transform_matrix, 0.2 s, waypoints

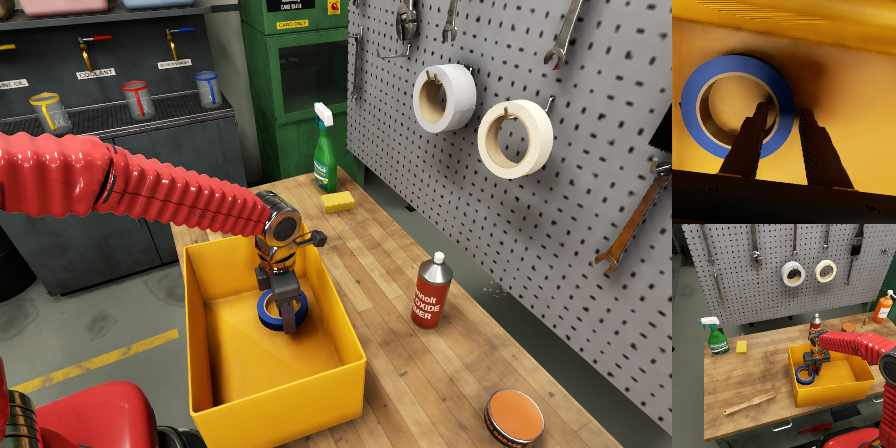R 482 113 27, 1 0 -100, -12 -99 0, 34. Camera 353 -388 687, 35 71 -62, 90 -44 0
matrix: 0.993 -0.116 0.008 0.482 -0.116 -0.993 -0.002 0.113 0.008 0.001 -1.000 0.027; gripper: 0.034

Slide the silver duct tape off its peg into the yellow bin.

matrix: 0.994 -0.112 0.014 0.483 -0.112 -0.994 0.001 0.113 0.013 -0.002 -1.000 0.065; gripper: 0.048
